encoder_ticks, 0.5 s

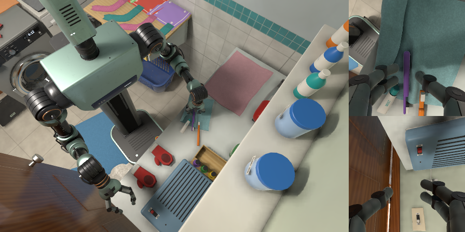R joints -4 12 137 7 -83 -81, 511 -260 1094, 77 0 -64, 0 100 0, 45, tips 0 -32 145, 12 31 146, -12 30 146. L joints -16 30 122 30 -102 -123, 328 326 902, 0 0 -100, 75 66 0, 26, tips 0 22 145, 12 -21 147, -12 -21 147. Torso joints 821. Base. Camera 611 -73 2033, -28 24 -93, 64 77 0
2006,2181,3606,2127,1107,1122,45,0,-32,145,12,31,146,-12,30,146,1865,2389,3442,2384,882,651,26,0,22,145,12,-21,147,-12,-21,147,821,0,0,2048

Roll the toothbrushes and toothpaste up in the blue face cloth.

2006,2182,3606,2128,1107,1122,45,0,-32,145,12,31,147,-12,31,146,1860,2370,3421,2362,901,631,28,0,24,146,12,-22,146,-12,-22,146,821,0,0,2048
